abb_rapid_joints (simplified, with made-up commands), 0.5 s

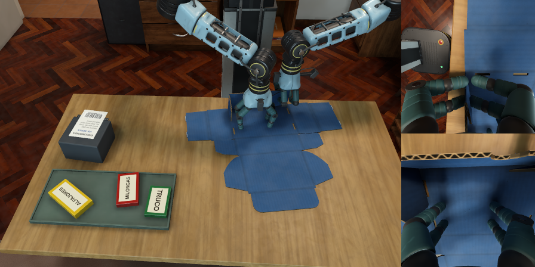R joints 78 11 -108 73 84 -67 -30, 478 -15 17, 0 0 -100, -9 100 0, 75, tips 19 -46 131, 19 45 131, -19 45 131, -19 -46 131. L joints 68 34 -99 105 66 -75 -98, 388 89 18, 0 -1 -100, 99 11 0, 3, tips 19 12 106, 19 -7 103, -19 -10 105, -19 8 105. Torso joints 713. Base. Camera 1279 -148 802, -69 -4 -73, -3 100 -2
T_ROB_R: MoveAbsJ [77.9,10.5,-108.0,72.7,84.1,-67.2,-29.9], v10, fine, tool0;
T_ROB_R: g_MoveTo 75.0;
T_ROB_R: Set_thumb [18.8,-46.4,130.8];
T_ROB_R: Set_index [18.6,44.9,130.9];
T_ROB_R: Set_middle [-18.6,45.0,131.0];
T_ROB_R: Set_ring [-18.6,-46.3,131.0];
T_ROB_L: MoveAbsJ [68.1,33.6,-99.1,105.3,65.9,-74.9,-97.5], v10, fine, tool0;
T_ROB_L: g_MoveTo 3.2;
T_ROB_L: Set_thumb [18.6,11.9,105.7];
T_ROB_L: Set_index [18.6,-7.5,103.1];
T_ROB_L: Set_middle [-18.6,-9.8,105.2];
T_ROB_L: Set_ring [-18.6,8.0,104.7];
Set_torso [713.4];
Set_base [0.0,0.0,0.0];

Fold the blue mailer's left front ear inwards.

T_ROB_R: MoveAbsJ [77.2,10.0,-108.3,71.7,84.1,-66.7,-30.3], v10, fine, tool0;
T_ROB_R: g_MoveTo 76.5;
T_ROB_R: Set_thumb [18.8,-44.3,131.8];
T_ROB_R: Set_index [18.6,48.7,131.0];
T_ROB_R: Set_middle [-18.6,47.9,130.9];
T_ROB_R: Set_ring [-18.6,-44.4,131.9];
T_ROB_L: MoveAbsJ [70.0,33.8,-97.6,107.1,68.4,-77.7,-97.1], v40, fine, tool0;
T_ROB_L: g_MoveTo 19.0;
T_ROB_L: Set_thumb [18.7,18.9,108.9];
T_ROB_L: Set_index [18.6,-18.7,109.0];
T_ROB_L: Set_middle [-18.6,-19.0,108.9];
T_ROB_L: Set_ring [-18.6,18.8,109.0];
Set_torso [712.6];
Set_base [0.0,-0.1,0.0];
